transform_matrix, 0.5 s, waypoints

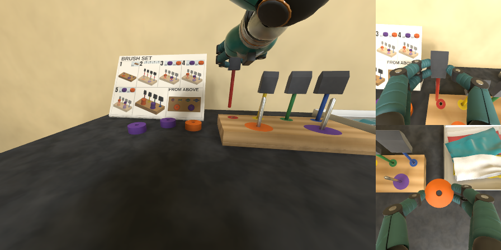R 416 -486 175, 47 -5 -88, -9 -100 0, 48, tips 0 -32 145, 12 33 147, -12 32 146. L 579 -131 210, 98 -13 -16, -13 -99 -1, 27, tips 0 23 145, 12 -21 146, -12 -21 146. Base. Head 0 20. Camera 193 0 159, 94 0 -34, 0 -100 0
right matrix: 0.881 -0.089 0.465 0.416 -0.077 -0.996 -0.045 -0.486 0.468 0.004 -0.884 0.175; gripper: 0.048; thumb: 0.000 -0.032 0.145; index: 0.012 0.033 0.147; middle: -0.012 0.032 0.146
left matrix: 0.160 -0.129 0.979 0.579 -0.027 -0.992 -0.127 -0.131 0.987 -0.006 -0.163 0.210; gripper: 0.027; thumb: 0.000 0.023 0.145; index: 0.012 -0.021 0.146; middle: -0.012 -0.021 0.146
base: 0.000 0.000 0.000
head: 0.001 0.350

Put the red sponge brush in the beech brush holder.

right matrix: 0.880 -0.089 0.466 0.415 -0.077 -0.996 -0.044 -0.486 0.468 0.003 -0.884 0.176; gripper: 0.033; thumb: 0.000 -0.015 0.141; index: 0.012 0.018 0.144; middle: -0.012 0.018 0.143
left matrix: 0.144 -0.134 0.980 0.578 -0.036 -0.991 -0.130 -0.149 0.989 -0.017 -0.148 0.202; gripper: 0.012; thumb: 0.000 0.008 0.139; index: 0.012 -0.009 0.142; middle: -0.012 -0.008 0.143
